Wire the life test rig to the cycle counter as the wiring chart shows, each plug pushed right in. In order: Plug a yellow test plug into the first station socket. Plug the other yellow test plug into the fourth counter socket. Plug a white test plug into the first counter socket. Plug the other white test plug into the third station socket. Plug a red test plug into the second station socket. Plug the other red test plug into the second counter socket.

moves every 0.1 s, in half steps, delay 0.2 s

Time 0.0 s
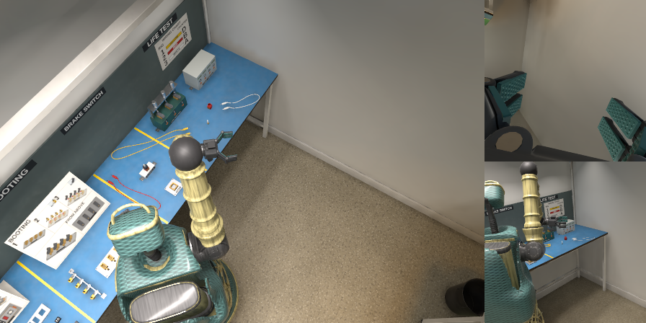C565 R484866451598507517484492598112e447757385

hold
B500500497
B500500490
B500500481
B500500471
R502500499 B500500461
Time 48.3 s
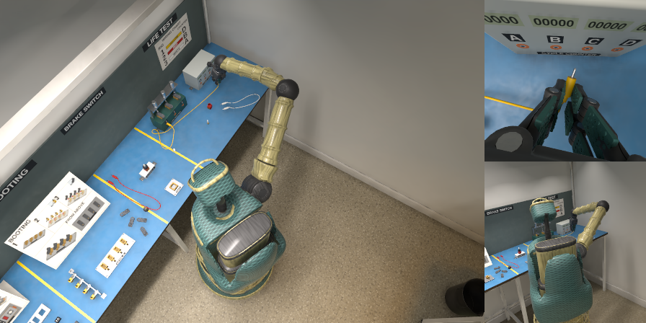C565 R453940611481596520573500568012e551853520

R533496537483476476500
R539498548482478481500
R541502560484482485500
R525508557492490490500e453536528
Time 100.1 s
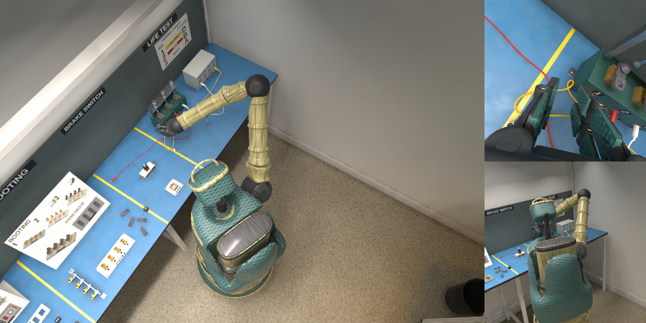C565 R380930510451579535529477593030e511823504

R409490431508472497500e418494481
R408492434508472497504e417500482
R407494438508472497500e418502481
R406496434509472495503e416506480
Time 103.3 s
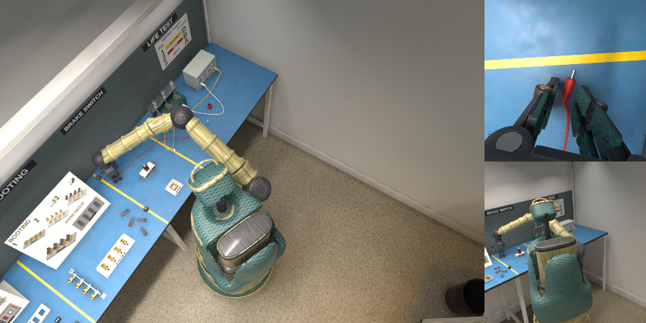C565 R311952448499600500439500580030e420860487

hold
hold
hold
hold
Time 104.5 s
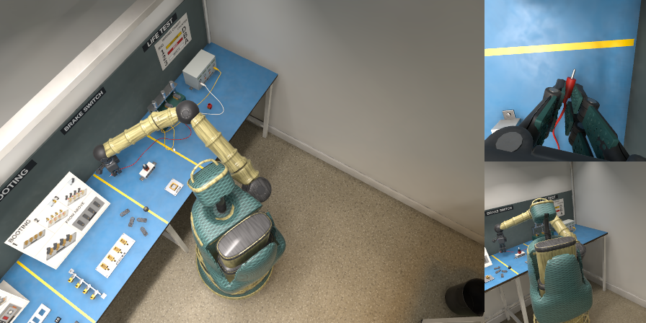C565 R316938454493600501441495581012e428852490

R564476559507514531500e610444534
R564480558507516531500e608444520
R565478555508516533500e606442510
R567480556510514533500e602442499
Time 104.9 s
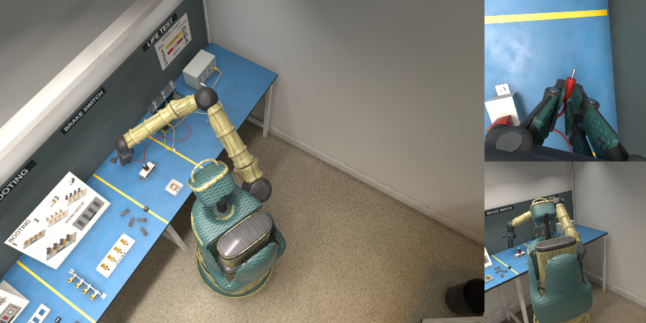C565 R330932467470595508453478585012e451839499

R567480556512514532500e598442489
R572480557511516530500e596446484
R579478558508518527500e597454486
R586480560505518519500e597470497
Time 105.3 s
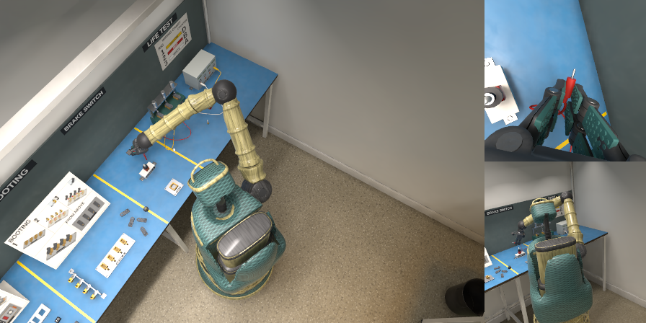C565 R344928479449584519470462587012e474826500

R587482562503518509500e593484504
R587482564501520502500e592492507
R588480561499520498500e591496505
R587480562499520498500e591498503
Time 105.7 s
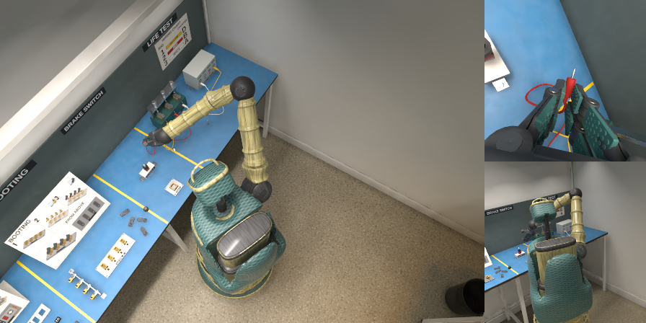C565 R363924492442576529487456589012e495820499

R585482565501520497500e589502504
R582480568501518497500
R581478570501520497500
R578478574501520497500e581508496
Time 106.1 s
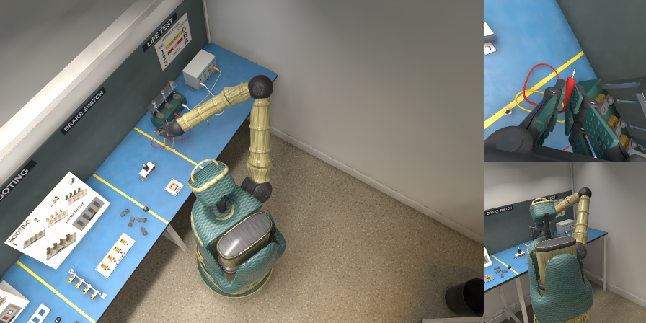C565 R382920506447576537499456590012e515820500

R575478577501520497500e578514499
R573478582501520497500e572516499
R569478583501520497500e565516497
R563476585501520497500e556516496
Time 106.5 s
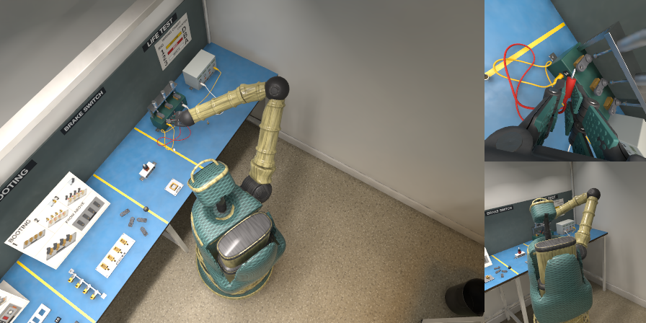C565 R399915522452576544512456589012e534822500

R558476589501520497500e550516497
R557476592502520499500e542516499
R556480595500520500500e537518503
R556488595497520499500e530520506
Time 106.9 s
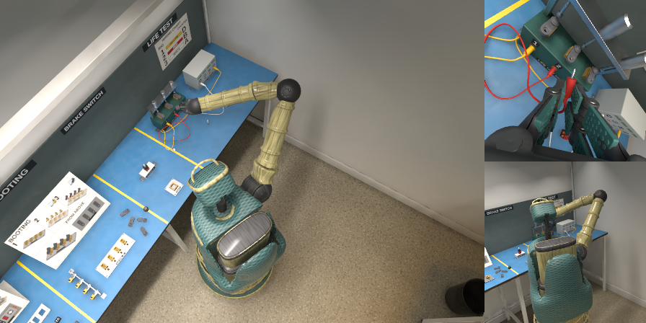C565 R413910541459576550524456587012e548826499

R557498596496520495500e525522510
R555510593488518491500e513524517
R554518589479518489500e502524523
R550526579474518486500e491526529
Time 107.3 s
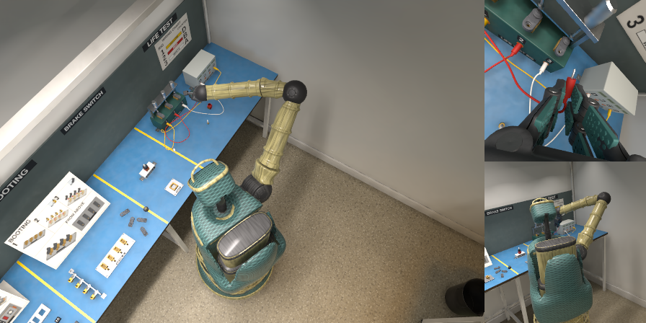C565 R425909561467578553535458584012e556831501

R545530571471516485500e482528532
R541536566469514486500e476528534
R540542564467514486500e471530538
R542548561467516486500e468532540
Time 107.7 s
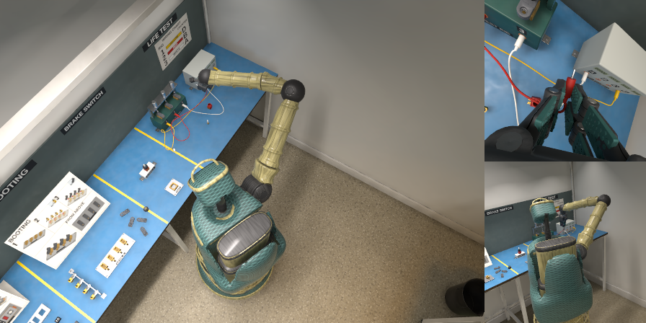C565 R436915578481590538542472586012e555837507

R541552560469516486500e464536541
R539554560470514488500
R536556563471512489500
R534562569476510492500
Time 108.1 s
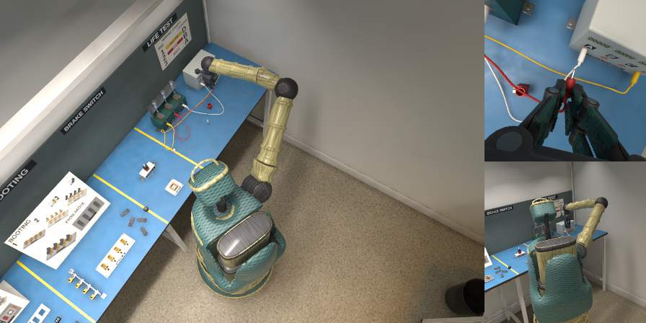C565 R445926591493598516550489586012e548845516

R529562568485506493500
R513550553
R497534537499500498500e474528522
R492516518
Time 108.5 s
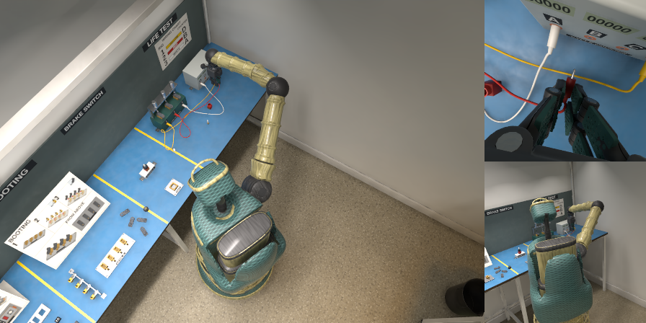C565 R452939606499600499555501584012e539854525

hold
R499498498
hold
hold
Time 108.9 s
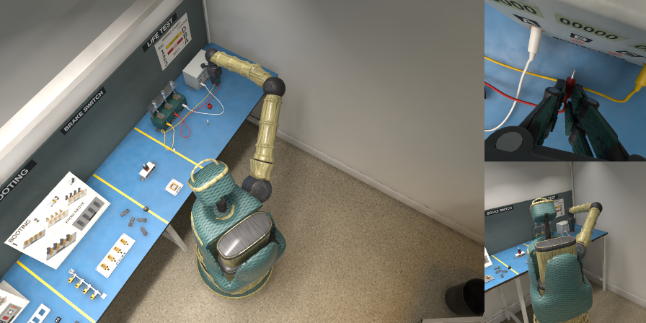C565 R451942609500600500554501584012e535858528

hold
hold
R497498497
hold
hold
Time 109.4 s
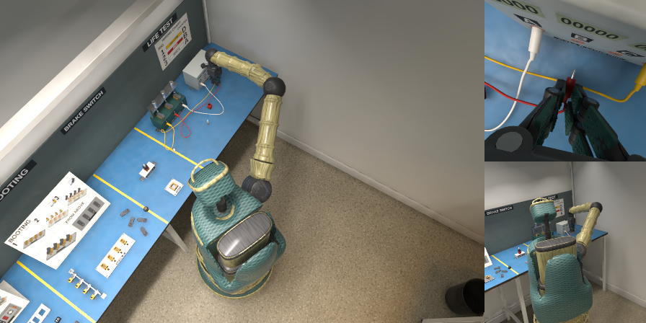C565 R451942609500600500554501584012e535858528

hold
R484498504
R469498509502500499500
R464500511
R469500514
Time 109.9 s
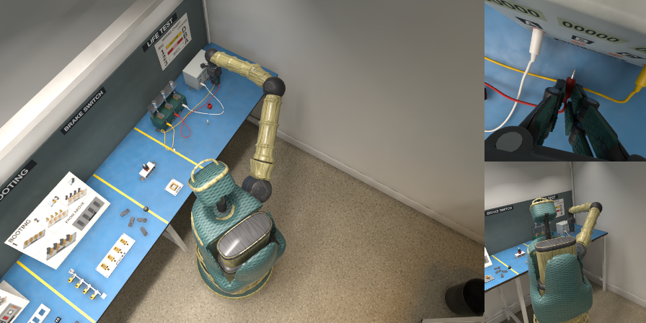C565 R450942609499600500554501584012e534858528

R477498513
R481498511
R482500509
R481498511
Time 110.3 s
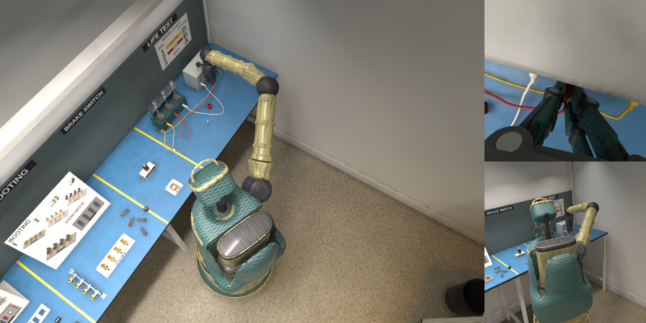C565 R443942612500600500554500584012e526858529

R481498511
R480498514
hold
R486500509
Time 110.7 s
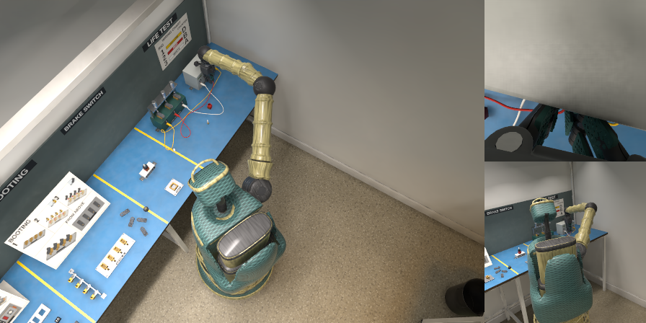C565 R440942614500600500554500584012e522859530

R484498510
hold
R486498507
R491498505
